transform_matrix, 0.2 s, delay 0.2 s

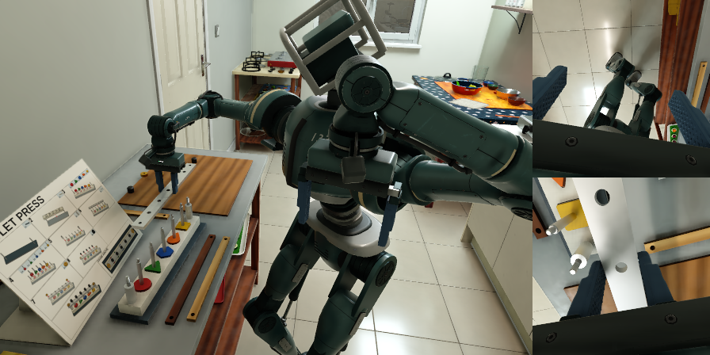R 361 -359 150, 0 1 -100, 70 -71 0, 36. L 336 350 424, 0 0 -100, 50 -86 0, 110. Base. Camera 691 660 740, -51 -73 -47, -83 56 3
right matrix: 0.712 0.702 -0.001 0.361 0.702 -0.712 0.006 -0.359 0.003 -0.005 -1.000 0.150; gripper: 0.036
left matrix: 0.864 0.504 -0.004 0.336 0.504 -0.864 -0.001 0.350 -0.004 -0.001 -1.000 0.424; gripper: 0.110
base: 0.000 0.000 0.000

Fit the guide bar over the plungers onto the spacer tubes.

right matrix: 0.709 0.705 0.003 0.406 0.705 -0.709 0.010 -0.269 0.009 -0.005 -1.000 0.176; gripper: 0.000
left matrix: 0.864 0.504 -0.004 0.336 0.504 -0.864 -0.002 0.351 -0.004 0.000 -1.000 0.424
